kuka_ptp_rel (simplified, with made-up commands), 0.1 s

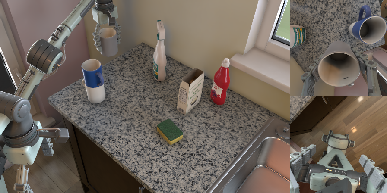R joints 155 14 -100 86 -27 102 -107, 332 29 1142, 0 0 -100, 0 -100 0, 116. L joints 146 23 104 44 28 103 63, 388 668 1098, 0 0 -100, -76 -65 0, 74. Torso joints 228. Camera 615 -332 1781, -5 72 -70, 100 7 0

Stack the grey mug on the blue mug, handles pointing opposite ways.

R: PTP_REL {A1 0.00, A2 0.07, A3 -0.01, A4 0.07, A5 -0.01, A6 -0.02, A7 -0.01}
L: PTP_REL {A1 1.37, A2 -2.01, A3 -0.93, A4 1.26, A5 -0.32, A6 1.26, A7 -0.35}
L: GRIP(64.7)
